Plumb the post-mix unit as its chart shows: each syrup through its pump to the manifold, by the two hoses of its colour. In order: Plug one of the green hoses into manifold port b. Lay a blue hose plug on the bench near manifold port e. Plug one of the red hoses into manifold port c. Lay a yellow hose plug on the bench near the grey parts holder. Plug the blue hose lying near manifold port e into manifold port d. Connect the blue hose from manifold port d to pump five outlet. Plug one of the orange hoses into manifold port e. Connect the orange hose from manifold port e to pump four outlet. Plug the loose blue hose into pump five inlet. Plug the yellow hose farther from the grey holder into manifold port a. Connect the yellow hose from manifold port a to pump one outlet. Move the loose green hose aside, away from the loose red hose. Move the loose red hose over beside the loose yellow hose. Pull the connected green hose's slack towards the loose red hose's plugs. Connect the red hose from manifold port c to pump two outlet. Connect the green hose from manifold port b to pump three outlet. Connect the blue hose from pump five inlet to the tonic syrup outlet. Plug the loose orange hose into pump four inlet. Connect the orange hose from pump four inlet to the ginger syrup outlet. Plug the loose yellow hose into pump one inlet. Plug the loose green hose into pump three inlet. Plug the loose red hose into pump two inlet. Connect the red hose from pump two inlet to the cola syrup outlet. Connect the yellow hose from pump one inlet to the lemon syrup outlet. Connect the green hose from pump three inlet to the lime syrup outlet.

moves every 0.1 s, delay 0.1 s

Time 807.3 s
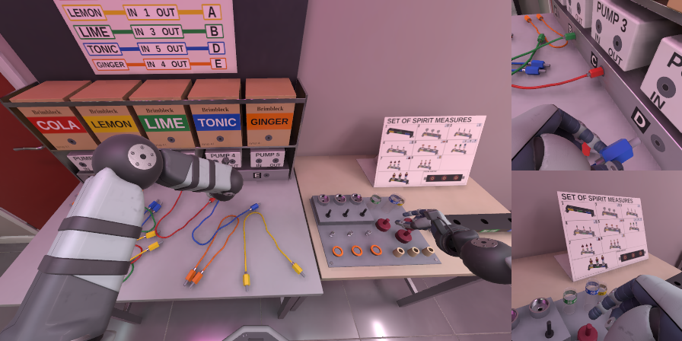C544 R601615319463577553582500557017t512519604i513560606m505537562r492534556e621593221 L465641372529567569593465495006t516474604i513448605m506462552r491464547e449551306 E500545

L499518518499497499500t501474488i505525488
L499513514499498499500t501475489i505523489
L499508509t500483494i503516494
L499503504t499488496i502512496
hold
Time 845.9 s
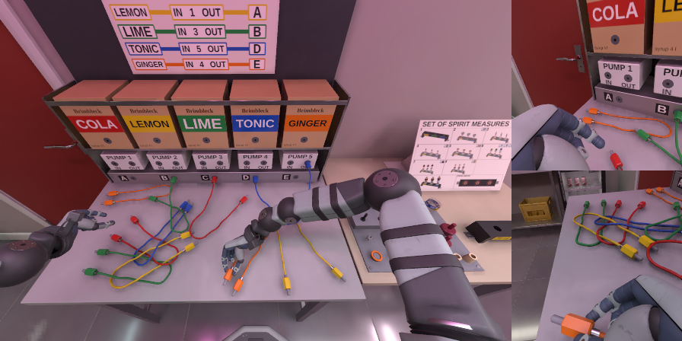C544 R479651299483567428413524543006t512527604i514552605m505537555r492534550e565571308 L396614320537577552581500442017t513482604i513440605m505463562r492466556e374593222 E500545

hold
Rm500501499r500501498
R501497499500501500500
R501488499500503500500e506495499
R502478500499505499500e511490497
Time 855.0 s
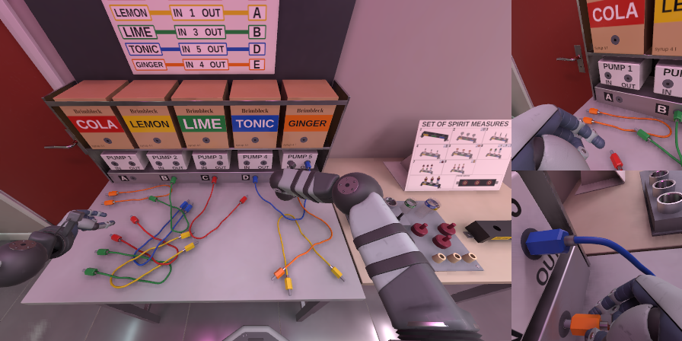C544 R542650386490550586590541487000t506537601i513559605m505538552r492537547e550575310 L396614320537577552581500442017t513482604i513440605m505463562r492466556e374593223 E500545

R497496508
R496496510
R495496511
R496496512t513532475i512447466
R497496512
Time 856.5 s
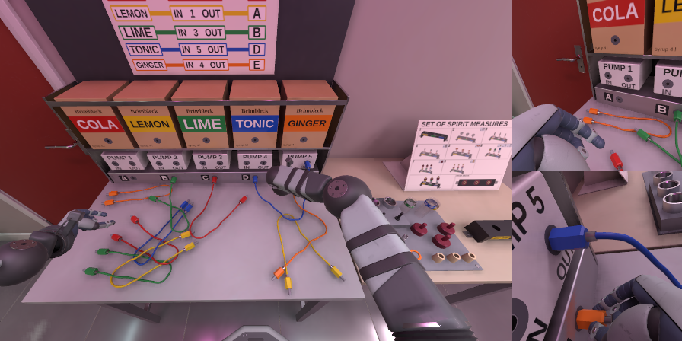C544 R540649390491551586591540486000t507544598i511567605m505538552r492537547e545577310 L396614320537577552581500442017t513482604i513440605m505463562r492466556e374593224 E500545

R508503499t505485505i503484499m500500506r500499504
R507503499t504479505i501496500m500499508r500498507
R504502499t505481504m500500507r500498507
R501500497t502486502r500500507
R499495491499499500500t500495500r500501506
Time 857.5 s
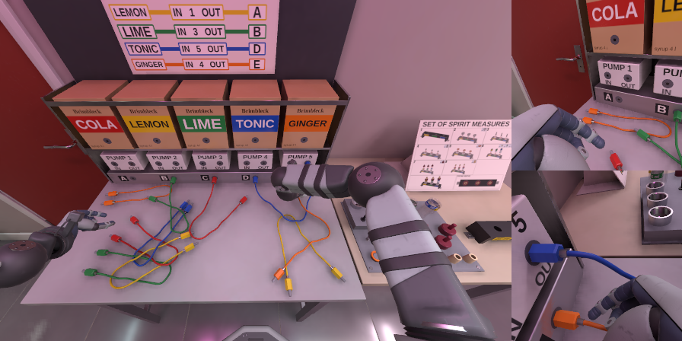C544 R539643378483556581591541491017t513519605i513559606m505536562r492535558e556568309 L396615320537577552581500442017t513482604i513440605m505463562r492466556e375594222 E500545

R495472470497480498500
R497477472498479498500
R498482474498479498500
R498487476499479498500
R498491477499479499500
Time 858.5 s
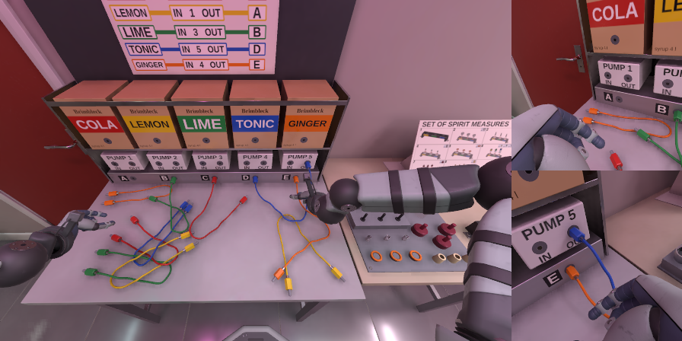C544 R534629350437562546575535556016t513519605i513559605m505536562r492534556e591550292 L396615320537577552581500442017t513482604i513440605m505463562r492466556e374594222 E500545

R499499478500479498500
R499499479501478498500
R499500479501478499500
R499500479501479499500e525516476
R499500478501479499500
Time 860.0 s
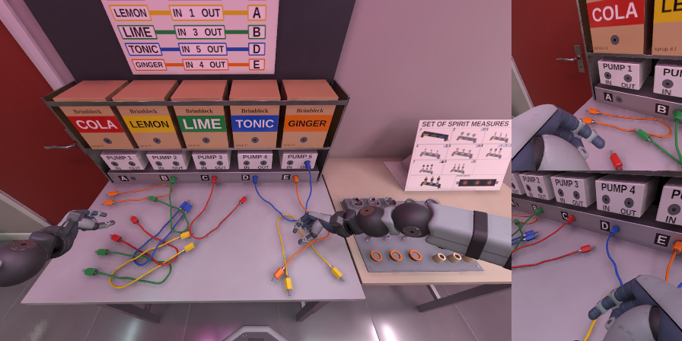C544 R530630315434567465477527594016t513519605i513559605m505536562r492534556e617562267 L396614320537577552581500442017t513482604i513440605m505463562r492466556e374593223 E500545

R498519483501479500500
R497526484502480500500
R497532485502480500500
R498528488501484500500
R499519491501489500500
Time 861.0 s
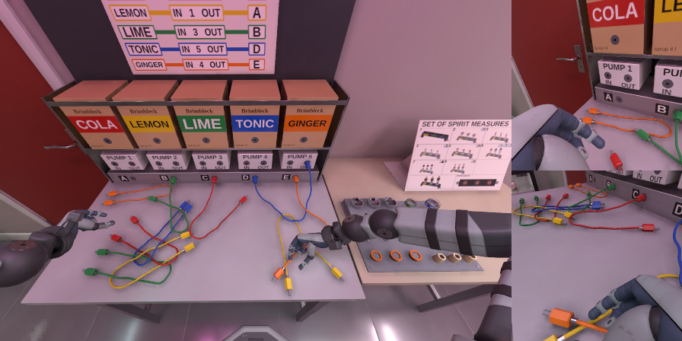C544 R529648304456569442439524575016t513519605i513559605m505536562r492534556e610565279 L396614320537577552581500442017t513482604i513440605m505463562r492466556e374593223 E500545

R492501498500498499500
R483503496501497499500e490503513
R476506494502496498500e485505518
R474507493502495498500
R481510494
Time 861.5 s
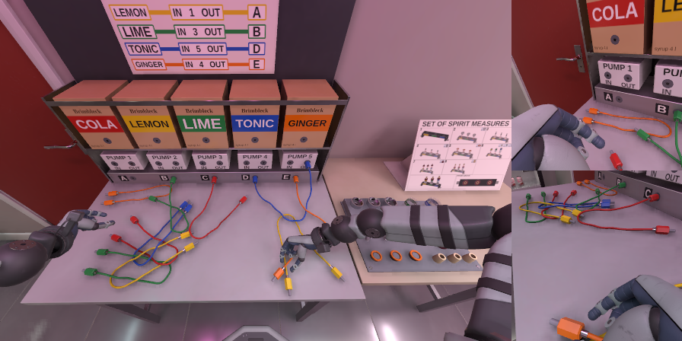C544 R521650302461571441435525572015t513520605i513559605m505536562r492534556e606566284 L396614320537577552581500442017t513482604i513440605m505463562r492466556e374593223 E500545

R491513497501499500500
R498512498
R502509497
R503508497500500500500
R503507497
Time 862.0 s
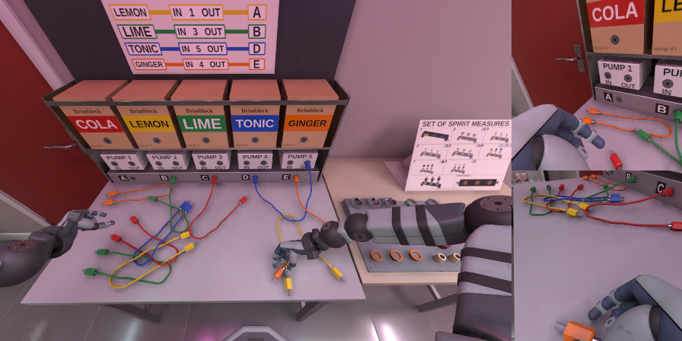C544 R517656301462571441434524571015t513520605i513559605m505536562r492534556e601569290 L396614320537577552581500442017t513482604i513440605m505463562r492466556e374593222 E500545

R502506498
R501505498
hold
R502502498
R502502498i499502500
hold
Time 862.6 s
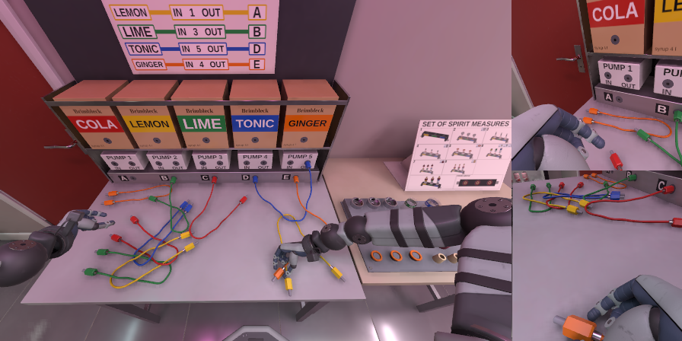C544 R518658301462571441434524571014t513520605i513557605m505536562r492534556e601571290 L396614320537577552581500442017t513482604i513440605m505463562r492466556e374593223 E500545

Rt500502500i499500500
Rt500506500i499497501
hold
Rt499505500i499496500
Rt500501500i500498500
Rt501513496i502488496m500500499r500500499
Rt503525490i504477490m500500497r500500497
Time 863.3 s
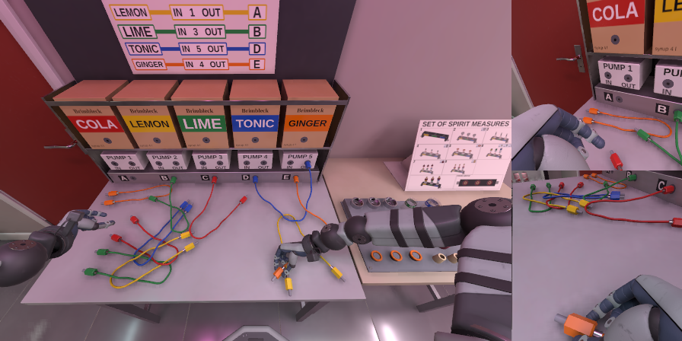C544 R518658301462571441434524571008t513525605i513553605m505536562r492534556e601571290 L396614320537577552581500442017t513482604i513440605m505463562r492466556e374593223 E500545

Rt504533483i506469483
Rt504532484m500500497
R501497499i506470484m500500497r500500498
R501492499r500500498
R500488500t503529486i505472486m500500497r500500498
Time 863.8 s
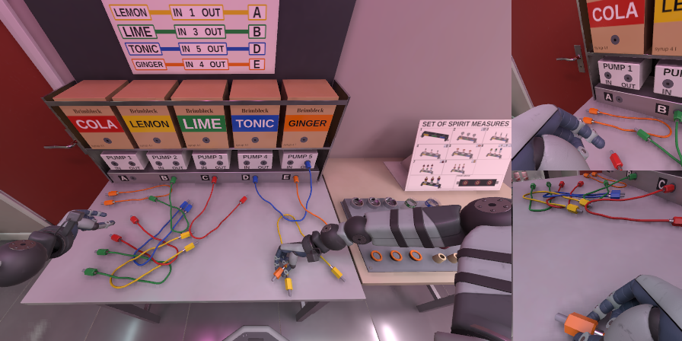C544 R518658300463571441434524571004t513528604i513552605m505537558r492534553e601571290 L396614320537577552581500442017t513482604i513440605m505463562r492466556e374593223 E500545

R500486499t502521492i504479492r500500498
R500488499t501514495i502485495m500500498r500500498
R501491499m500500498r500500498
R501495499t501513496i502486495m500500498r500501498
Rm500501498
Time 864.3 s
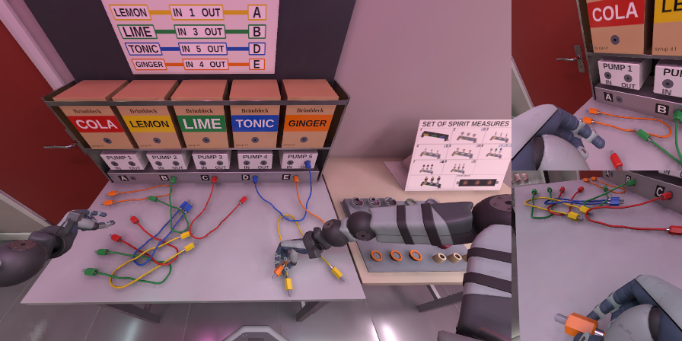C544 R518652301463571441434524571005t512527604i513553605m506537555r492534549e602567288 L396614320537577552581500442017t513482604i513440605m505463562r492466556e374593223 E500545

Rt502514495i503485495r500501499
Rt502516495r500501499
hold
hold
R500490499500501500500
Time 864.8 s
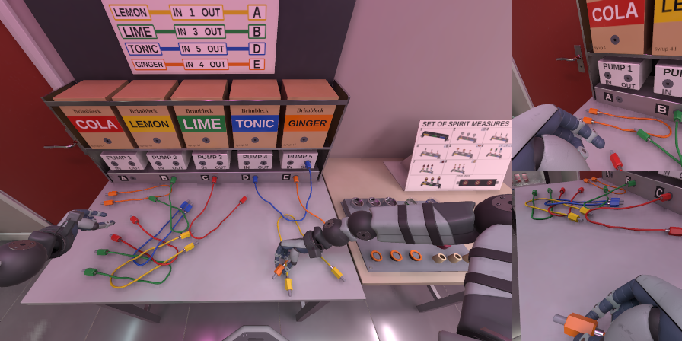C544 R518652301463571441434524571006t512527604i514552605m506538553r492536548e602567288 L396614320537577552581500442017t513482604i513440605m505463562r492466556e374593223 E500545

R501480499499504500500
R502471500499506500500
R503467500499508500500
R506466503498510499500
R509468506497513499500e515489478
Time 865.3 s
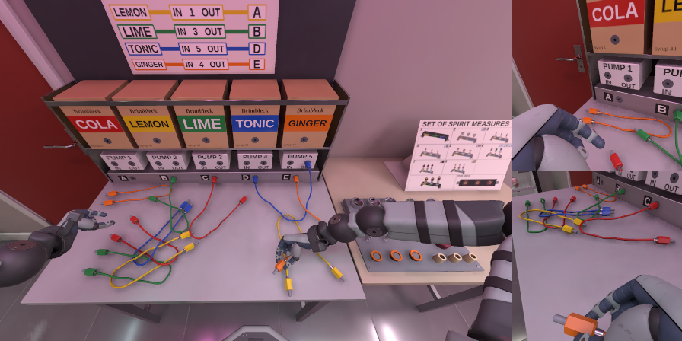C544 R518642301459571442439525575006t512527604i514553605m506538553r492536547e606561283 L396614320537577552581500442017t513482604i513440605m505463562r492466556e374593222 E500545

R513471510496516499500
R518475514496518499500
R520478516495519500500t503515495i501484494
R521480516495519500500
R521480516495519500500
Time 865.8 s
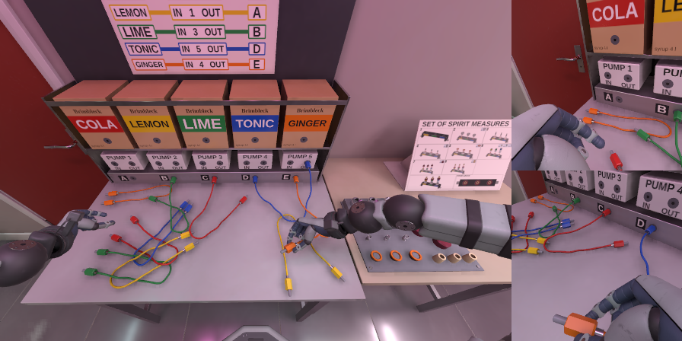C544 R525625308443567453466532588005t512527604i514552605m506538553r492536547e614557270 L396614320537577552581500442017t513482604i513440605m505463562r492466556e374593223 E500545

R521480516495519500500
R520480516495519501500
R520480516495520501500
R520481516496520501500
R520481516496520501500
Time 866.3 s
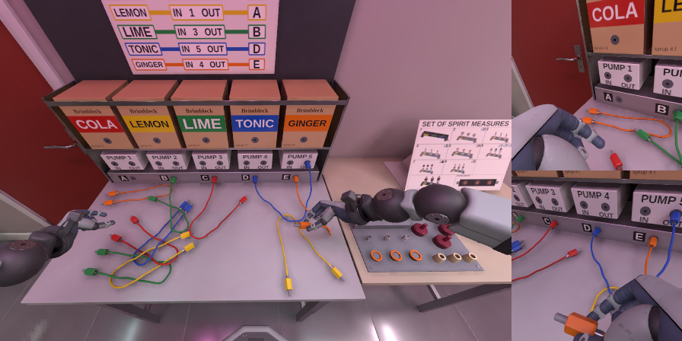C544 R534616317429563468495540591006t512527604i513552605m506538553r492536547e618557260 L396614320537577552581500442017t513482604i513440605m505463562r492466556e374593223 E500545

R519482516496519501500
R517483516496519502500
R513486517496520502500
R509490517496520501500
R504494518497520501500
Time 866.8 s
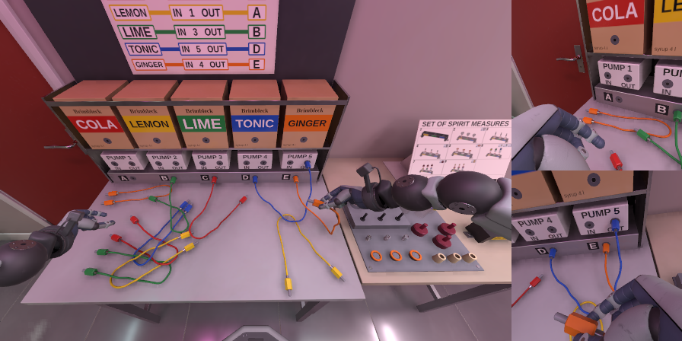C544 R544606327419558492526548584006t513527604i513552605m506538553r492536547e619555256 L396614320537577552581500442017t513482604i513440605m505463562r492466556e374593223 E500545

R499498518498520501500
R493504519498520501500
R487509520497520501500e480484530
R481515521497520500500
R476520522498520500500
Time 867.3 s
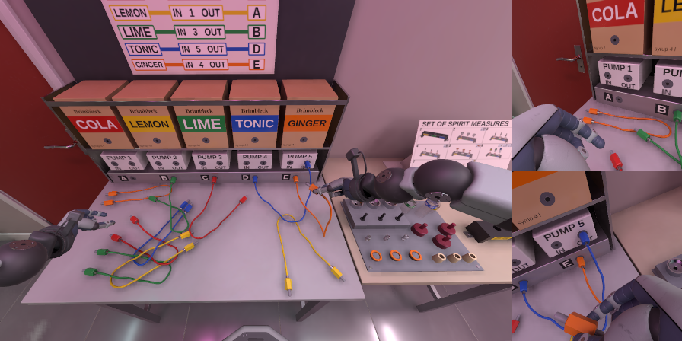C544 R543606339420557522556554563006t513527604i513552605m506538553r492536547e612547266 L396614320537577552581500442017t513482604i513440605m505463562r492466556e374593223 E500545

R472523522498520500500
R470524522498521500500t503519493i503481493
R469523523498521500500t503522491i504478491
R468522525498520500500t504525489i505476489
R465517528498520501500t502518493i503482493r500501499
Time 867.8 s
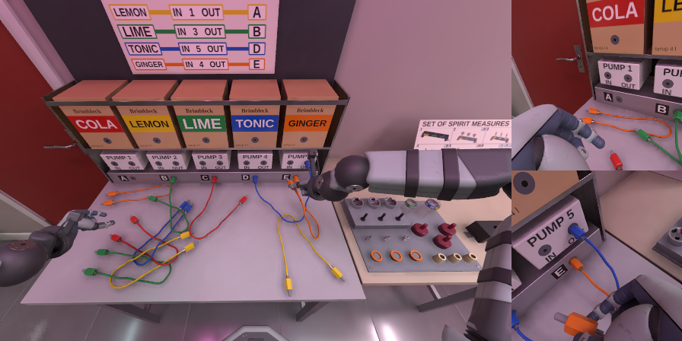C544 R528618353434558547575556536005t513527604i513552605m506538553r492536547e587540290 L396614320537577552581500442017t513482604i513440605m505463562r492466556e374593222 E500545

R462513531498519501500t502516494i503483494
R464510532498517501500t503519493i504480492
R470508532499515501500t503523491i504477490
R481507530499512501500t504526489i503474488
R493506525500508501500t506528487i501472485
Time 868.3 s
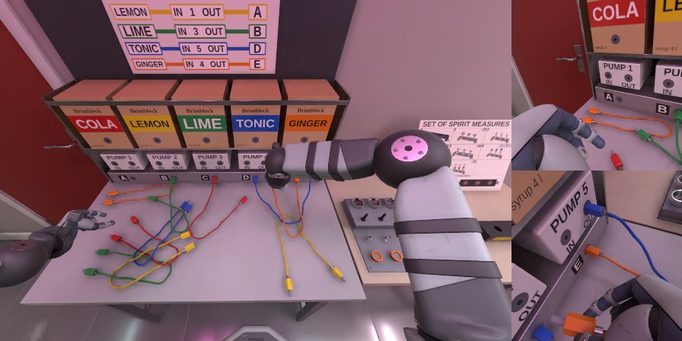C544 R510626371451560563581558507004t512528604i518552606m506538553r492537546e554548304 L396614320537577552581500442017t513482604i513440605m505463562r492466556e375593222 E500545

R500504519500505500500t507526489i502473487
R502503512t506519493i503481492m500500499
R502501505500501500500t505513496i502487496
Rt504512496i502488496
Rt502512496i502489496
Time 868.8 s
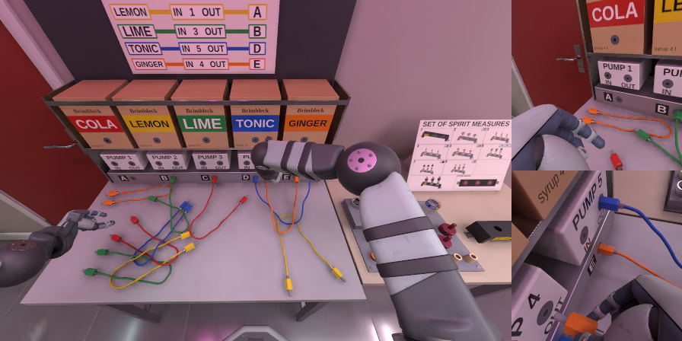C544 R508629381456560567581559500005t513527604i513552605m506538552r492537546e545554306 L396614320537577552581500442017t513482604i513440605m505463562r492466556e374593222 E500545

Rm500500501
R501499499i502487496
Rt501514496i502485495
Rt501514495i502484494
Rt501515495
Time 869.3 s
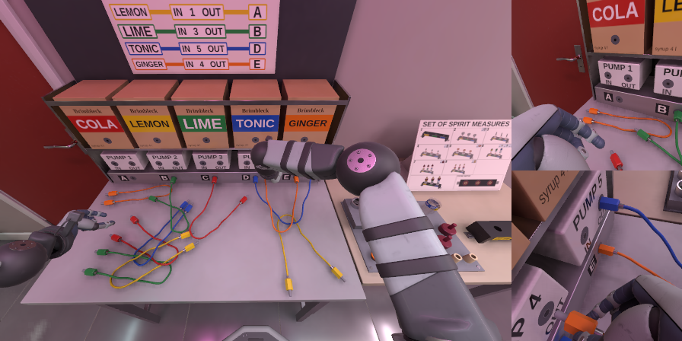C544 R508629381456560567581559500006t514527604i513553605m506538553r492537546e545554306 L396614320537577552581500442017t513482604i513440605m505463562r492466556e375593222 E500545

hold
hold
hold
R501500500500499500500
R501500502499498500500
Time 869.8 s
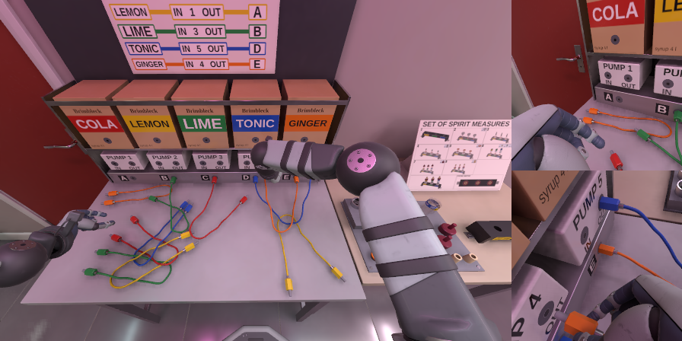C544 R508629381456560567581559500005t514527604i513552605m506538553r492537546e545554306 L396614320537577552581500442017t513482604i513440605m505463562r492466556e375593222 E500545

R500500504498498500500
R500501504498498501500
R500501503
R502500502499499500500
R501499502
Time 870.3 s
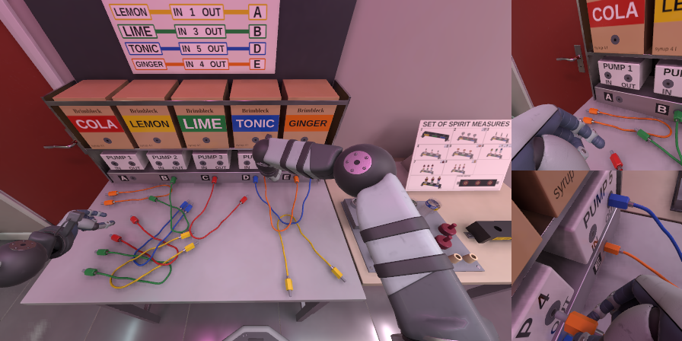C544 R507629383454562564580559501005t514527604i513552605m506538553r492537546e544555306 L396614320537577552581500442017t513482604i513440605m505463562r492466556e375593222 E500545

R501499503
R501499503502501500500
R501499503503502500500
R501500502505503500500
R501499501506504500500t501517494i503483494
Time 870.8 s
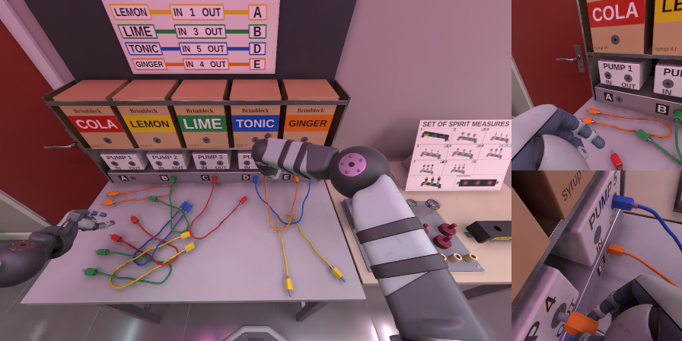C544 R508629385455560566581559501005t513527604i513553605m506538553r492537546e543556306 L396614320537577552581500442017t513482604i513440605m505463562r492466556e375593222 E500545

Rt503520492i504479492
Rt503523491i504476490
R500499501t504525489i504473488
R500499501501500501500t505527487i504470485
Rt506530485i505467482
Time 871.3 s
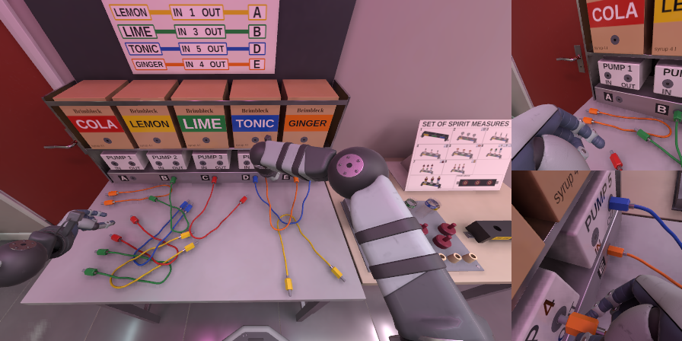C544 R508629385457558569581559501004t511529604i514553606m506538553r492537546e542557306 L396614320537577552581500442017t513482604i513440605m505463562r492466556e374593223 E500545

Ri506468482
Rt506529486i507469484
R500498500502501500500t508537477i509461475r500499501
R499498501504503500500t509542470i511458468
R498497502506504500500t509543469i511456466
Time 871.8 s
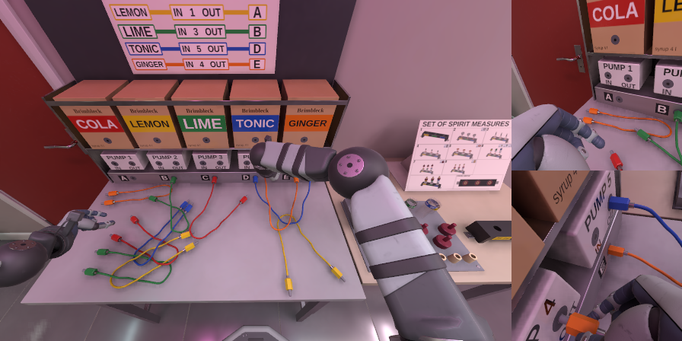C544 R507629386458556571581559501004t512529604i513553605m506538553r492536547e542557306 L396614320537577552581500442017t513482604i513440605m505463562r492466556e374593223 E500545

R498497503508505500500t509542470i512455465
R498497503509506500500i512453466
R498497504511507500500t509537472
R498496506510507501500
R499495509
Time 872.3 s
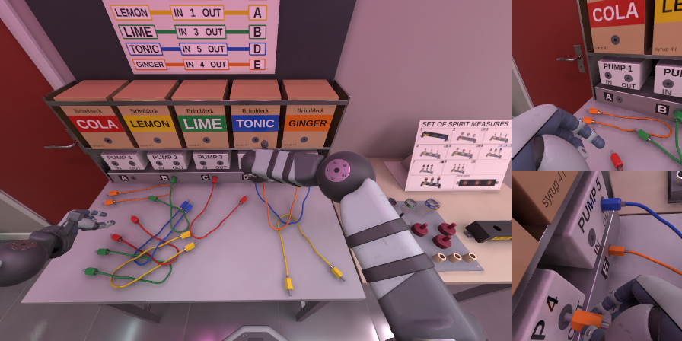C544 R506629386466546582581558501000t512537601i512560606m506538553r492536548e538559307 L396614320537577552581500442017t513482604i513440605m505463562r492466556e374593223 E500545

R499495510
R500494510
R499494512t507532475i513447465
R499494513
R500494513
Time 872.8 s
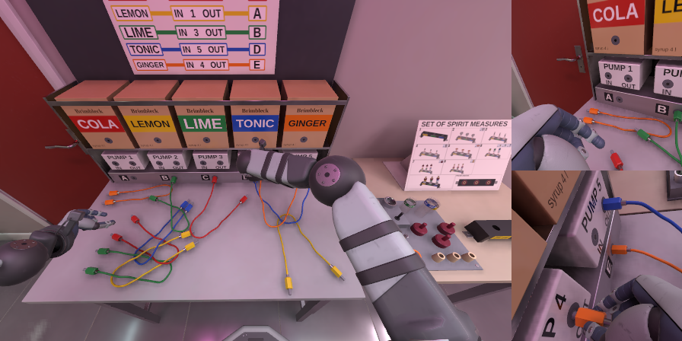C544 R505628389468545583581559500000t512541599i511564605m506538553r492536548e534561307 L396614321537577552581500442017t513482604i513440605m505463562r492466556e374593224 E500545

R500494514503500500500
R500494515
R501493515t508528478
R501493515
R502493515
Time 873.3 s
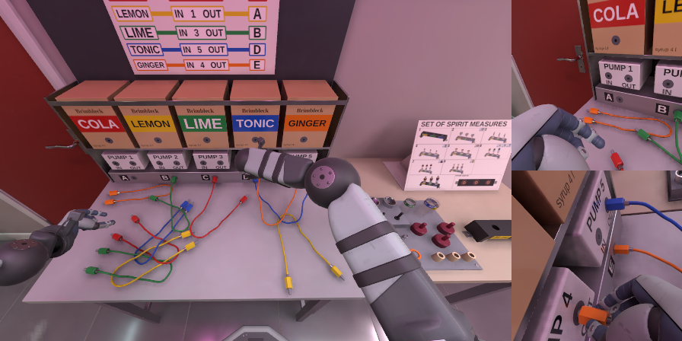C544 R504627391468545583581559499000t511543598i511567605m506538553r492536548e532562307 L396614321537576552581500442017t513482604i513440605m505463562r492466556e374593225 E500545

hold
R502494515
hold
hold
R504498507t507526480i513443468
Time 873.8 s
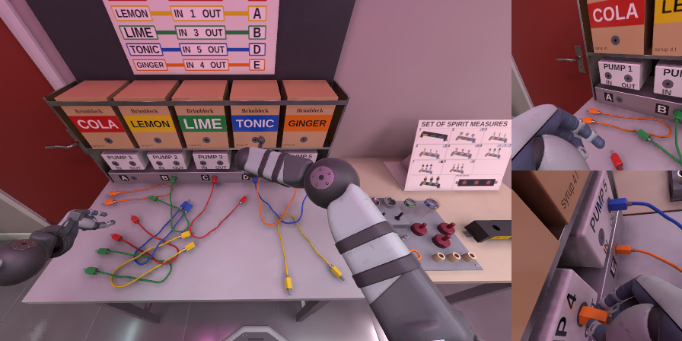C544 R504627391468545583581559499000t511544598i511567605m506538553r492536548e532562307 L396614321537577552581500442017t513482604i513440605m505463562r492466556e374593224 E500545

R507501503t506520487i511447475m500500501
R509503500t502500500i505467492m500500502r500499504
R509504498t501481505i502489500m500500506r500500505
R506503499t500480504i501497500m500498507r500498508
R502499498t501483502m500499504r500499507
